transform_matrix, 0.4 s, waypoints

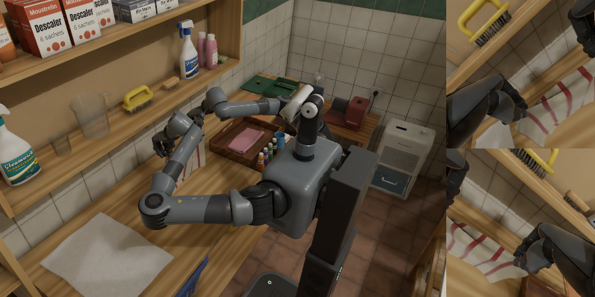R 588 -98 1102, 0 0 -100, 100 -2 0, 0, tips 17 37 124, 24 50 125, 6 47 124, -14 43 56. L 587 93 1101, 0 1 -100, -100 0 0, 0, tips 15 -38 124, 24 -49 125, 6 -50 126, -13 -47 121. Base. Camera -232 814 1969, 46 -63 -62, -81 -59 0
right matrix: 0.022 1.000 -0.001 0.588 1.000 -0.022 0.000 -0.098 0.000 -0.001 -1.000 1.102; gripper: 0.000; thumb: 0.017 0.037 0.124; index: 0.024 0.050 0.125; middle: 0.006 0.047 0.124; ring: -0.014 0.043 0.056
left matrix: -0.003 -1.000 0.001 0.587 -1.000 0.003 0.011 0.093 -0.011 -0.001 -1.000 1.101; gripper: 0.000; thumb: 0.015 -0.038 0.124; index: 0.024 -0.049 0.125; middle: 0.006 -0.050 0.126; ring: -0.013 -0.047 0.121
base: 0.000 0.000 0.000

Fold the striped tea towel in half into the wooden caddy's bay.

right matrix: 0.022 1.000 0.000 0.588 1.000 -0.022 0.000 -0.100 0.000 0.000 -1.000 1.102; thumb: 0.019 0.060 0.115; index: 0.023 0.037 0.120; middle: 0.006 0.038 0.119; ring: -0.013 0.042 0.057
left matrix: -0.001 -1.000 0.002 0.587 -1.000 0.002 0.008 0.091 -0.008 -0.002 -1.000 1.100; gripper: 0.001; thumb: 0.019 -0.061 0.115; index: 0.023 -0.036 0.119; middle: 0.006 -0.041 0.121
base: 0.000 0.000 -0.148
